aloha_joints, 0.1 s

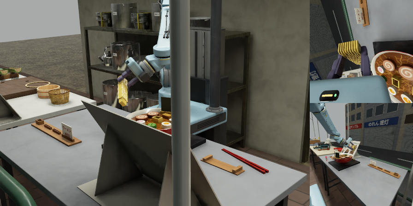R joints -51 17 -11 116 -84 61 -7, 505 197 210, 68 -42 -59, -66 -1 -75, 35. Torso joints 450. Base. Camera 1310 1266 540, -64 -71 -29, -74 67 -3
[-0.886, 0.303, -0.195, 2.025, -1.471, 1.056, -0.124, 0.49, 0.450, 0.000, 0.000, 0.000]

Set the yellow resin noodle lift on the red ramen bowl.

[-0.948, 0.292, -0.194, 2.030, -1.602, 1.100, -0.325, 0.25, 0.450, 0.000, 0.000, 0.000]
